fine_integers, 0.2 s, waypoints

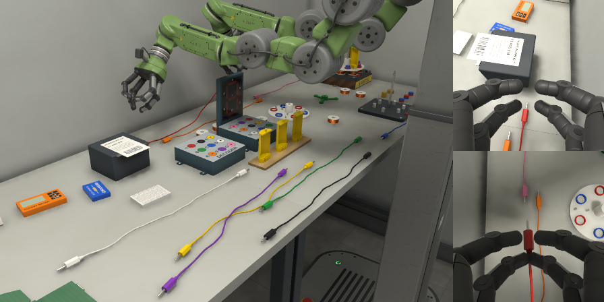R 597 -80 139, -2 -45 -89, -100 6 0, 12, tips 18 -14 131, 18 14 130, -18 6 143, -18 -6 143. L 624 391 143, -4 70 -72, 100 8 2, 12, tips 18 14 131, 18 -14 130, -18 -16 146, -18 16 147. Base. Camera -294 1175 560, 54 -72 -43, -80 -60 0
59658,-8004,13893,18979,-20075,4582,1157,1842,-1371,13092,1842,1386,13028,-1842,599,14279,-1842,-618,14267,62365,39059,14273,-16900,-18395,-7115,1177,1842,1384,13073,1842,-1393,13028,-1842,-1590,14650,-1842,1593,14652,0,0,0

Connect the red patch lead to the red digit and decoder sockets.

59644,-7956,13919,18963,-20074,4599,1158,1842,-1373,13007,1842,1410,13041,-1842,-611,13659,-1842,561,13670,62331,39076,14229,-16899,-18397,-7111,1196,1842,1441,13005,1842,-1412,13034,-1842,-1611,14659,-1842,1614,14661,-11,-157,-2
